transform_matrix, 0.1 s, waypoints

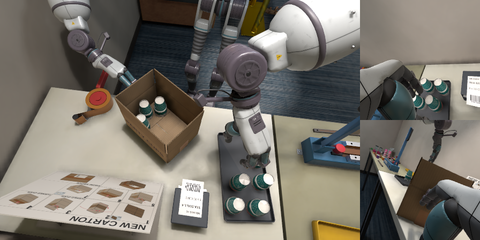R 602 -250 77, 3 45 -89, 43 80 42, 110, tips 22 -7 153, 30 123 155, 6 124 154. L 806 217 258, -3 -1 -100, -59 -81 3, 55, tips 21 -20 153, 30 -95 155, 5 -96 154. Base. Camera 1032 104 784, -44 -12 -89, -33 95 3
right matrix: -0.902 0.430 0.032 0.602 0.398 0.800 0.449 -0.250 0.168 0.418 -0.893 0.077; gripper: 0.110; thumb: 0.022 -0.007 0.153; index: 0.030 0.123 0.155; middle: 0.006 0.124 0.154
left matrix: 0.808 -0.588 -0.031 0.806 -0.588 -0.809 -0.011 0.217 -0.019 0.028 -0.999 0.258; gripper: 0.055; thumb: 0.021 -0.020 0.153; index: 0.030 -0.095 0.155; middle: 0.005 -0.096 0.154
base: 0.000 0.000 0.000

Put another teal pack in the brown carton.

right matrix: -0.904 0.426 0.034 0.602 0.395 0.800 0.451 -0.251 0.165 0.421 -0.892 0.077; gripper: 0.111; thumb: 0.022 -0.008 0.153; index: 0.030 0.124 0.154; middle: 0.006 0.124 0.155
left matrix: 0.784 -0.621 -0.010 0.840 -0.621 -0.784 -0.002 0.290 -0.007 0.008 -1.000 0.182
base: 0.000 0.000 -0.001
